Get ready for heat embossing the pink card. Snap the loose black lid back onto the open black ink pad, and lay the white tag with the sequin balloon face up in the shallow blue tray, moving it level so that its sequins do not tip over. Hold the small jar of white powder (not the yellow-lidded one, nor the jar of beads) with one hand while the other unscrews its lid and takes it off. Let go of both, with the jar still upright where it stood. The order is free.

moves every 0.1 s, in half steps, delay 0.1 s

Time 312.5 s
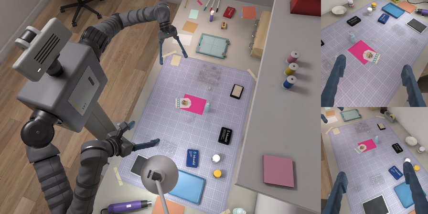C565 R470720318555568549577483438124e401731233 L502753431521567429403504474124e420749504

hold
Le497488507
Le491470518
Le487452528
Le485444531
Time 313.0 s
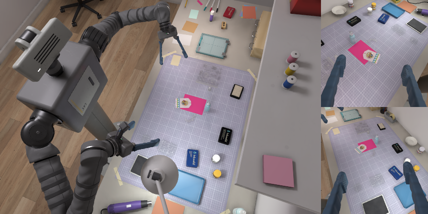C565 R470720318555568549577483438124e401731233 L502753431521567429403504474124e420747505

Le486440530
Le487440528
Le488442524
Le490442522
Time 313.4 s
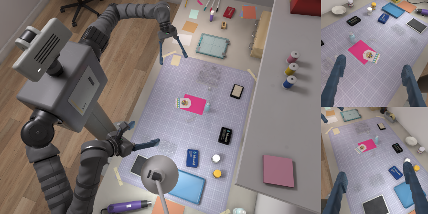C565 R470720318555568549577484438124e401731233 L502753431521567429403504474124e417737511

L500500500500500500460e492446519
L502502494493498502460
L506502487485494506460
L510506475470488515500
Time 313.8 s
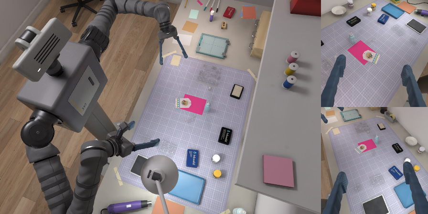C565 R470720318555568549577484438124e401731233 L503754430521566428403503474120e416728514

L516508464458480523460
L520512457446476531460
L521514455443470536460
L521514455439468541460
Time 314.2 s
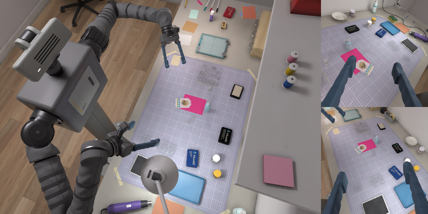C565 R470720318555568549577483438124e401731233 L505755424522550416408481465073e415734512

L520514457439466543467
L520516457440466546500
L520516459441466550500e470572458
L519518461442466553500e468566456
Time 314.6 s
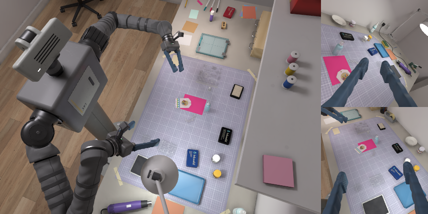C565 R470720318555568549577483438124e401731233 L509758417529525408426445462028e412747506

L520520465443466554500
L519522467445466556500
L518522468448468558500
L518522471448468561500
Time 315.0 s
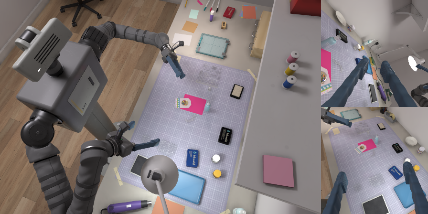C565 R470720318555568549577483438124e401731233 L512761410543505410456414474028e406759498

L517524473450468562500
L516526474451470563500
L514530476454470563500
L513530477458472564500
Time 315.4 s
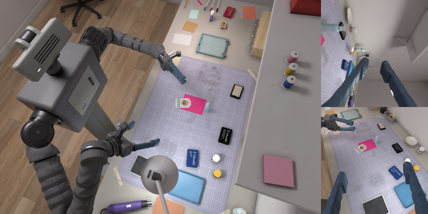C565 R470720318555568549577483438124e401731233 L515765405558499419495400498028e401764493

L513532477461472564500
L512532479464472564500
L512534479464474564500
L511536483468474562500
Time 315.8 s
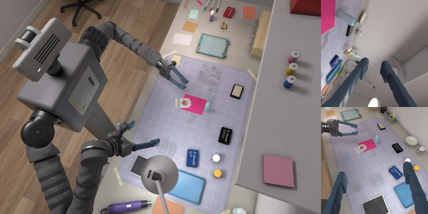C565 R470720318555568549577483438124e401731233 L517771401570506429530407523028e405759498

L511538486473476563500
L510540488478476562500
L507540488482478560500
L506542489486478558500
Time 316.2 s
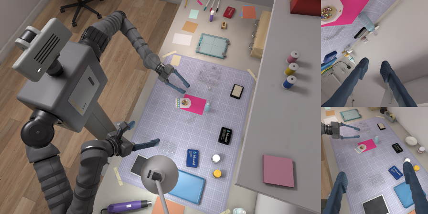C565 R470720318555568549577483438124e401731233 L519777398575522437556429543028e422746506

L505542491490478556500
L503542493493478556500
L501542493494478555500
L499544494494478555500
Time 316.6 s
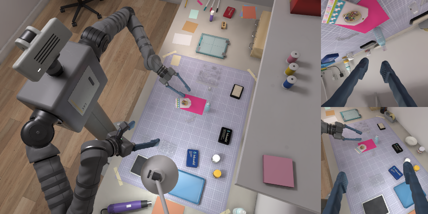C565 R470720318555568549577483438124e401731233 L520784397572543445569454555028e435739506

L499544494496476553500
L498546496497476554500
L497546497497474554500
L496546499500474554500
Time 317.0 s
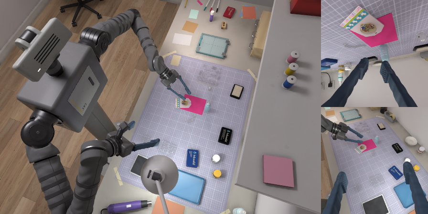C565 R470720318555568549577483438124e401731233 L520792396563563454571478566028e443741502

L494542498501476550500
L496534499502480542500
L494526501502486532500
L496516502502492520500
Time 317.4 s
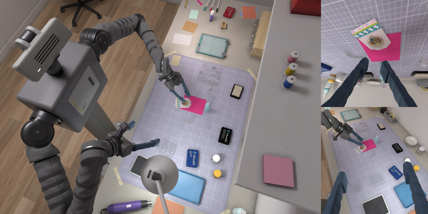C565 R470720318555568549577483438124e401731233 L519799396549579462565497576028e450745496

L497508500
hold
hold
L507510495
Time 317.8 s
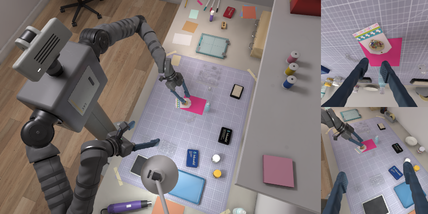C565 R470720318555568549577483438124e401731233 L519800396545582464563500578028e452746494

L513522490
L522538482
L528548479502498501500
L524546483
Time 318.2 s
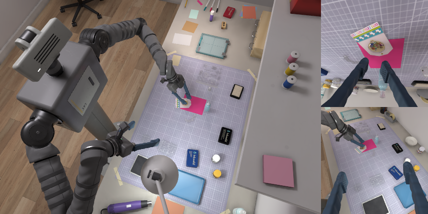C565 R470720318555568549577483438124e401731233 L521804394545582464563500577028e453749492

L516538490
L507530495
L501526498
L496516505
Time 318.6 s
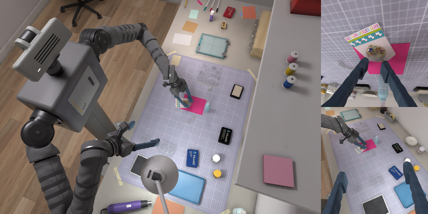C565 R470720318555568549577483438124e401731233 L524811392544582465563500578028e453754488

L490508515500502500500
L482504529500504500500
L475504541
L467504553500506500500
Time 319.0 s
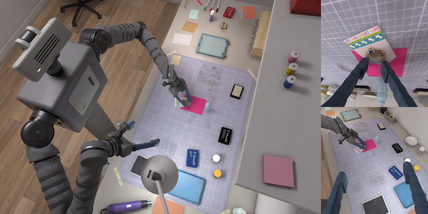C565 R470720318555568549577484438124e401731233 L522812395544582464564500577028e452753489

L462506559500508500500
L460506565502508501500
L459506567502508501500
L458506569502508501500
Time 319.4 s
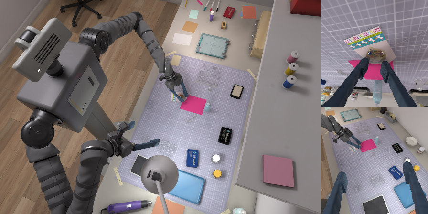C565 R470720318555568550577484438124e401731233 L516812404543582462566500575028e447743499

L458506569500508500500
L458506569502510501500
L459506570502510501500
L459506570502510501500
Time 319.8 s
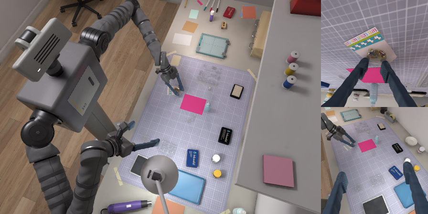C565 R470720318555568550577484438124e401731233 L510812416541582460570500572028e444727507

L459506570500508500500
L458506569500508500500
L458506569502508501500
L455506569500510503500
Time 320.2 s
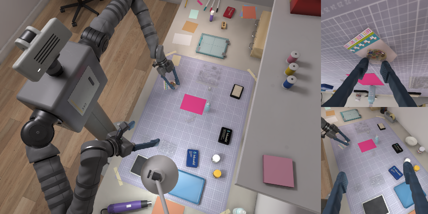C565 R470720318555568549577484438124e401731233 L504812427540581458573500568028e446707510

L456506570502510501500
L455504572502508501500
L455504572502508501500
L457504573503508503500
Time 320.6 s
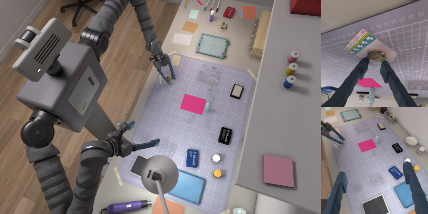C565 R470720318555568549577484438124e401731233 L497812438538581455577500564028e446694510

L458504571503508503500
L460504565502508501500
L465504556502506501500
L472504541
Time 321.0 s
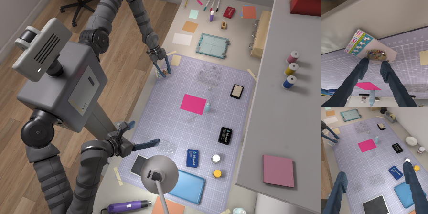C565 R470720318555567550577484438124e401731233 L490812449535582454580500561028e438689513

L479504529502502501500
L489494517
L495484509502498501540
L493478505502486501540
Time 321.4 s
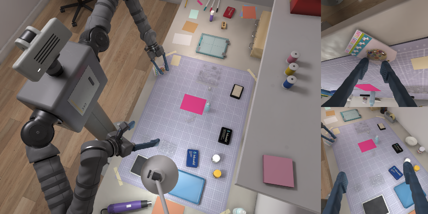C565 R470720318555568549577484438124e401731233 L487812454534582454580500560028e432688514

L485480509500472500540
L479488514500462500540
L478494518498456499540
L478498518500456500540
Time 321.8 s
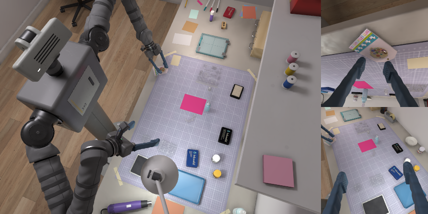C565 R470720318555568549577483438124e401731233 L485809456541582460570500572054e428685515

L478498518500454500514
L476498520500456500500
L478500518500456500500
L479500516500462500500
